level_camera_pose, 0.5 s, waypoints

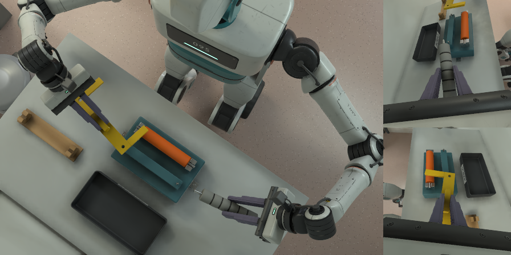R -241 1137 199, 43 78 -46, -73 0 -68, 15. L 111 1141 -29, -70 71 11, 38 24 89, 33. Base. Camera 1295, 1 99 16, 100 -1 0
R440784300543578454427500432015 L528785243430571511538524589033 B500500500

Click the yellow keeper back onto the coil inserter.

R466785278551577461440500420001 L528785243430570511538524589000
